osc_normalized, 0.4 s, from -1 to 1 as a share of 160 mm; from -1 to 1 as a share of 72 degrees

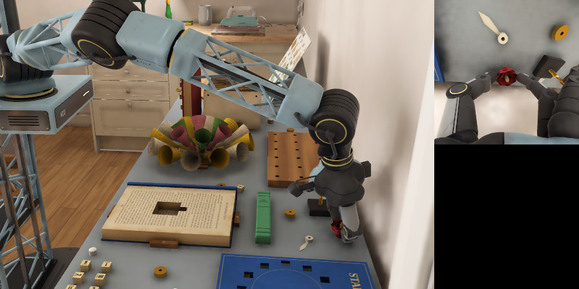R 890 -391 852, 19 24 -95, -20 96 20, 41, tips 0 -33 176, 30 124 158, 0 31 178, -30 123 158. Base. Camera 662 -1222 1379, -4 92 -38, 100 5 0

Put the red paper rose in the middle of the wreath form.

[-0.024, -0.015, 0.087, 0.000, 0.000, 0.000, 0.68, 0.000, 0.021, -0.008, 0.000, -0.075, 0.052, 0.000, -0.022, -0.013, 0.000, -0.060, 0.049, 0.000, 0.000, 0.000]
